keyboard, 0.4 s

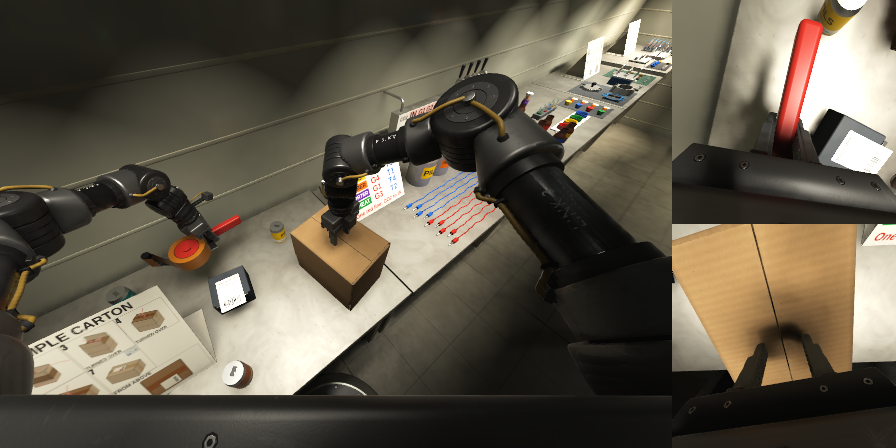R 14 554 419, 0 100 0, 67 0 74, 49. L -434 635 479, 15 98 15, 68 1 -73, 22. Base. Head 0 50. Camera 785, 0 77 64, 100 0 0

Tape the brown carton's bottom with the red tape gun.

R> x1 L> d86 r74 s33 i5 q4 l14 x22
